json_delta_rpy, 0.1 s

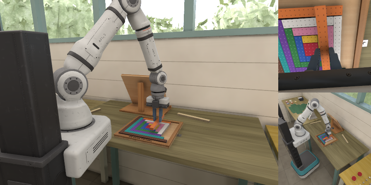R 375 -290 68, 0 1 -100, -18 -98 -1, 19. Base. Camera -539 -412 440, 94 23 -24, 23 -97 -2

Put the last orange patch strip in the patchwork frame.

{"arm": {"position": {"x": -1.5, "y": -15.7, "z": -1.7}, "rotation": {"roll": 0.0, "pitch": 0.1, "yaw": -0.5}, "grip": 0.00}}
